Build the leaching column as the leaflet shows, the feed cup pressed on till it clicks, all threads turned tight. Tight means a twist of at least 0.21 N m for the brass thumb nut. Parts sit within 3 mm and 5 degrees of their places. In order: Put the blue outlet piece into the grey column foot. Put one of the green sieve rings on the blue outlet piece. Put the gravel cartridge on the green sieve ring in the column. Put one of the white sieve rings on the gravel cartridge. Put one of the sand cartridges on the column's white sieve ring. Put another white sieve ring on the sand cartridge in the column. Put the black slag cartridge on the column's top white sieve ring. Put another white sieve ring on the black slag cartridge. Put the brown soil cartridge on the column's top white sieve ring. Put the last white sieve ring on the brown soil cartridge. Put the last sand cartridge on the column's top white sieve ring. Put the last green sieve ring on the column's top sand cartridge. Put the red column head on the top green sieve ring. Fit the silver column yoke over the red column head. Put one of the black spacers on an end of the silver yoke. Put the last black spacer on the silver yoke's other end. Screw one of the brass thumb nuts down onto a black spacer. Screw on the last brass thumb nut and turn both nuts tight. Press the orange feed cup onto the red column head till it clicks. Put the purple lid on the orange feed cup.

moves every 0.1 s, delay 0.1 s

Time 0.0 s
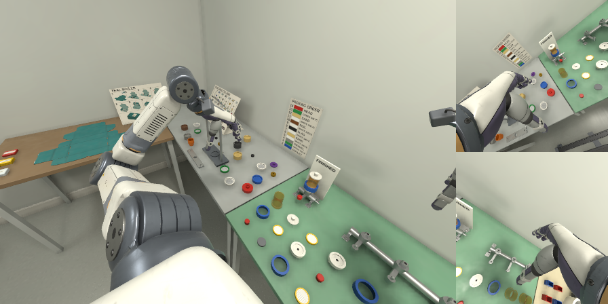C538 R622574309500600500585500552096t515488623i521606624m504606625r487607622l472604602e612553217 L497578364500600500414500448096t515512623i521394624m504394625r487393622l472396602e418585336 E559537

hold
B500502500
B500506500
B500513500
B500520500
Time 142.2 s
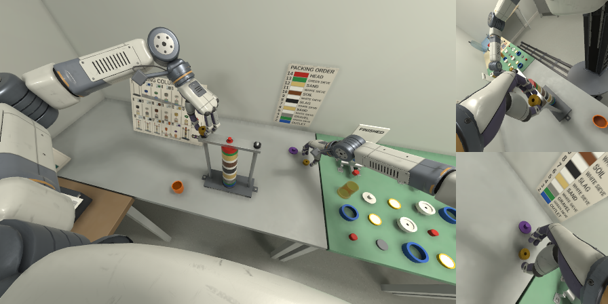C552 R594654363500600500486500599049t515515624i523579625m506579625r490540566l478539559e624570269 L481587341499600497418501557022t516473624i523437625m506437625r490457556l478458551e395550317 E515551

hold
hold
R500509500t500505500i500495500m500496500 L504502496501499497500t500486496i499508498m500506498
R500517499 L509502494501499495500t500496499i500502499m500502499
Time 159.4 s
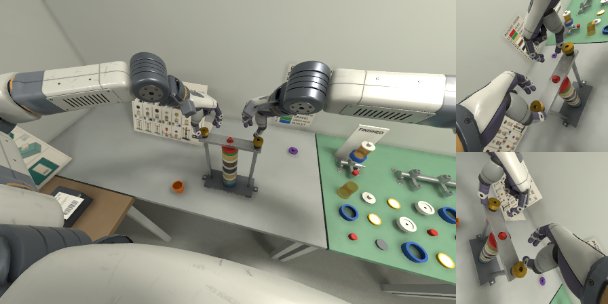C552 R520588343498600505457495590035t515527623i524577625m507577626r490540566l479539560e609535286 L485590346504600503425505434055t521492625i524423626m506423625r490460566l479461559e384546307 E515551

Rt496487501 Lt490487499
Rt498486501 Lt489485499
Rt500486500 Lt489483498
Rt502486500 Lt489482498
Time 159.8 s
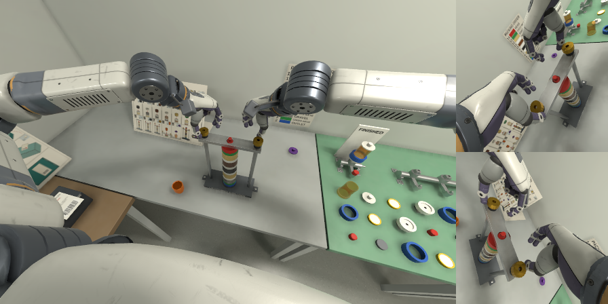C552 R520588343498600505457495590042t510520623i524577625m507577626r490540566l479539560e609535286 L485590346504600503425504434054t519492625i524423626m506423625r490460566l479461559e384546307 E515551

Rt504486501 Lt489481498
Rt505487501 Lt489479497
Rt507489501 Lt489478497
Rt508491501 Lt490477497
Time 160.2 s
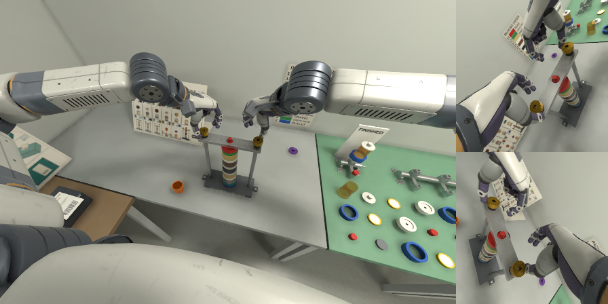C552 R520588343498600505456495590048t509514624i524577625m507577626r490540566l479539560e609535286 L485590345503600502425504434053t516491624i524423626m506423625r490460566l479461559e384546307 E515551

Rt510492501 Lt490475496
Rt511493500 Lt491474496
Rt512493500 Lt492473495
R501502497t512494500 L500499509t493472495
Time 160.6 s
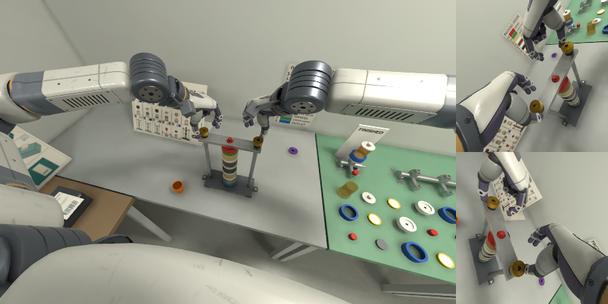C552 R521588343498600505456495590049t510513624i524577625m507577626r490540566l479539560e609535286 L484590345503600502425504434052t514490624i524423626m506423625r490460566l479461559e384546307 E515551

R506502492t513494501 L500499515t493471495
R507502488t513494501 L496499517t494470495
R503502487t514494501 L489499514t495469494
R497501488t513497500 L487501496t504492498
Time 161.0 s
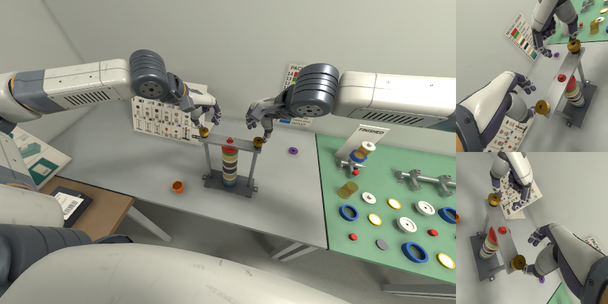C552 R523589339498600504456495590053t517509625i524577625m507577626r490540566l479539560e611535282 L481590349503600503425504434024t507461620i524423626m506423625r490460566l479461559e382546305 E515551

R490500487t510500500 L489499478t506515504
R488499489t508503500 L495499472t507521505
Rt505506500 Lt506519504
R498500501t501508500 L501501495t505511501
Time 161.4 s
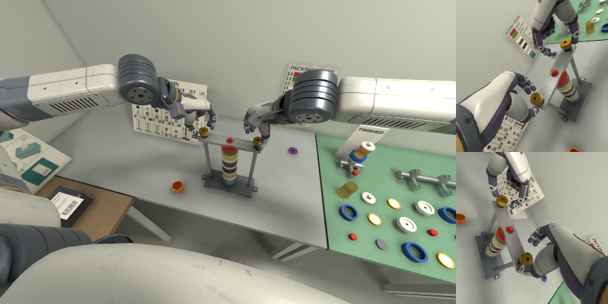C552 R520589336498600505456495590054t524508625i524577625m507577626r490540566l479539560e611535284 L480589342504600504425505434043t514480624i524423626m506423625r490460566l479461559e381547303 E515551

Rt499507499 Lt501504500
Rt498508499
Rt496510499
R498500502t494510500 Lt500493500i500506500m500506500
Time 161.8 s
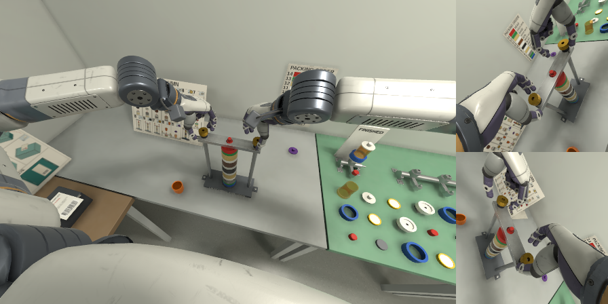C552 R520589336498600504457495590052t524510624i524577625m507577626r490540566l479539560e611535284 L480590342504600503425505434046t515484624i524423626m506423625r490460566l479461559e380547303 E515551

R492500503t493511500 L501500501499497501500t500488500i500512500m500512500
R486500502t491512500 L502500501498494502500t500488500i500513500m500512500
R484500496t492514499 L503500500498493503500t500489500i500506500m500510500
R491500490t493514499e495495502 L502500500498493503500t500497500i500501499m500501500
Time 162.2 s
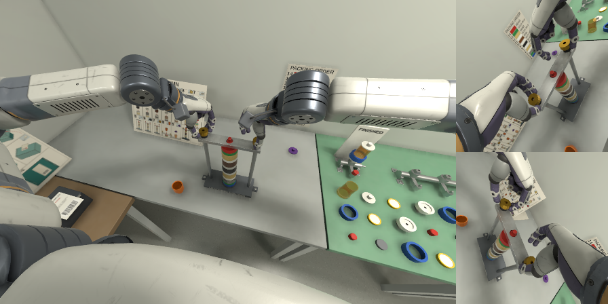C552 R515589334498600504457495590046t516516624i524577625m507577626r490540566l479539560e608534287 L481589342501600502430502429025t515473625i524433626m506434626r490460566l479461559e382546304 E515551

R508500488t495512498e509496491 Lt501492497i499507498m500504498r500500499
R525499490t497506499 L501501499499498501500t503480493i498512496m500509495r500500497l501499498
R531499500t498501500 Lt503480493i498513497m499511496
R527500510t496498500 Lr500500497l501499497
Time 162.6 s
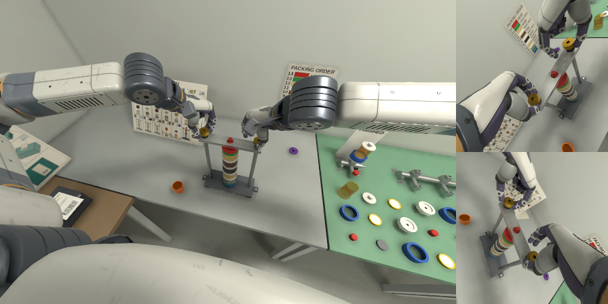C552 R523589332498600505457495590039t512523624i524577625m507577626r490540566l479539560e613534282 L481589342499600500432500427022t514472624i524435625m506435625r490460563l479460557e383545306 E515551

R508501515t498497500 L500501500t504478492i498513496m499512495r500500497
R491501512t502495501 Lt505474491i498514496m500512495l500500498
R481500506t503495501 L500501499500504499500t505472490i498514495m500512495r500500497l500500498
R481500502t504496501 L500501499500509500500l500500498
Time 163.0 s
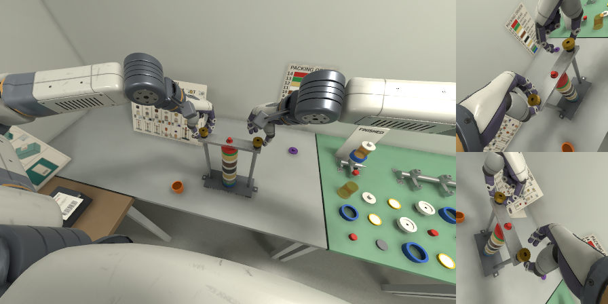C552 R522589336498600505457495590047t509515624i524577625m507577626r490540566l479539560e612535283 L481589342500600501431500428022t514472624i524435625m506436625r490460561l479460555e383546305 E515551

R481500500 L500501499500516500500t506473490r500499497l500499498
R481500499t511506500 L500501499499520500500
R483500493t513512500e490496507 L500501499499522499500r500499498l500499498e498500497
R490500488t512517500e495495502 L500501499499523499500
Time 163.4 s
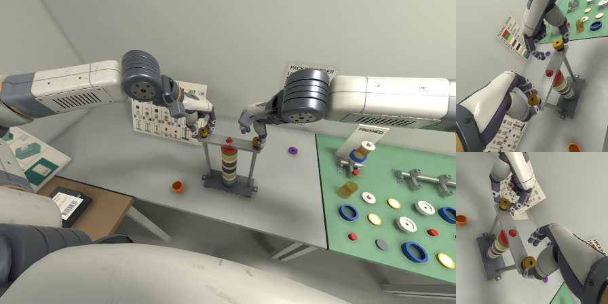C552 R515589334498600504456495590049t517513624i524577625m507577626r490540566l479539560e608534286 L481589342500600500414500449021t519471624i523435625m505437624r490459558l478459552e382546304 E515551

R508500486t506515499e510497491 L500500498500523500500t500474490r500499498l500499498
R526500489t498502500e521502482 L501500497500523500500
R532500499t495497501e525503479 L502500497500523500500t495476491i498517495m501510496r500499499
R525500509 L502500497500523500500
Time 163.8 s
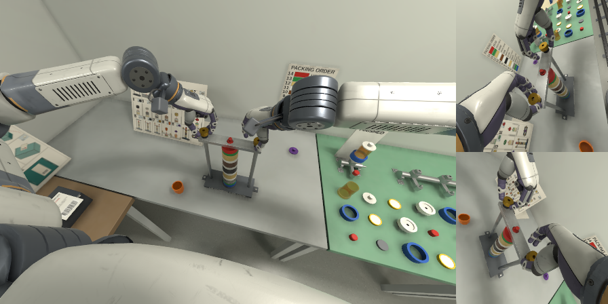C552 R523589332498600505457495590044t516518624i524577625m507577626r490540566l479539560e613534281 L481589342500600501403500476020t521471623i523434625m505437624r490458556l478458551e382547304 E515551

R506499513 L501500497500523500500
R491499512 L501500497499524500500t493475490r499499500
R482500505 L500500497499524500500
R482500501 L500500497500524500500
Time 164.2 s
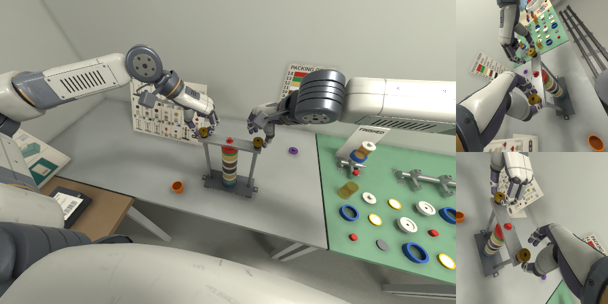C552 R521589336498600504457495590052t510510625i524577625m507577626r490540566l479539560e612534282 L481589342500600500400500505020t522471623i523434625m505438624r490457556l478458551e384548307 E515551

R482500499t504506500 L500500497500524500500t491475490
R482500499t508509500 L500500497500524500500
R483500493t510514500 L499501497499524500500t488474490i499515495m501508496e514498513
R486499488t511519500 L499500500500522500500i499512496
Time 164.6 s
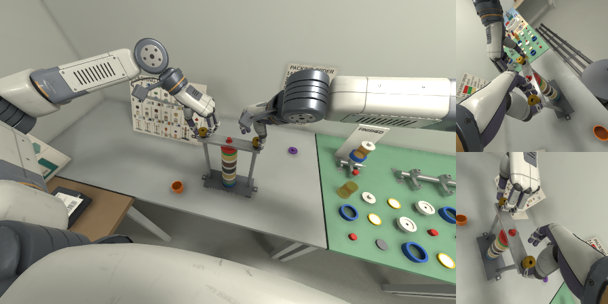C552 R516589335498600504456495590054t514508625i524577625m507577626r490540566l479539560e607534287 L481589341500600500405500530019t521471623i523438625m506436625r490457556l478458551e388549312 E515551

R492500490t506517499 L500500502500515500500i499510497m500512495
Rt500502500
Rt497496500 L501500503500502500500t489477490i498508497m500515494
Rt496494500
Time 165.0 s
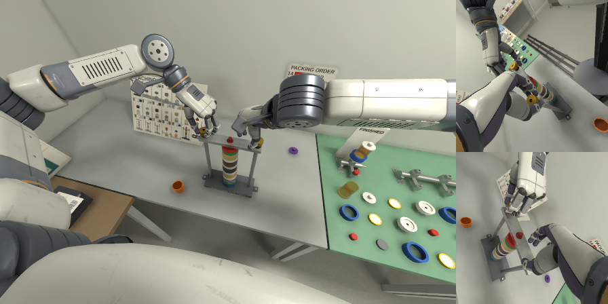C552 R514589332498600505457495590042t518520624i524577625m507577626r490540566l479539560e607533287 L481589341500600500409500542017t520469623i524440624m506434625r490457556l478458551e391548314 E515551

hold
Rt499498500 Lt488477491
hold
R502502503
hold
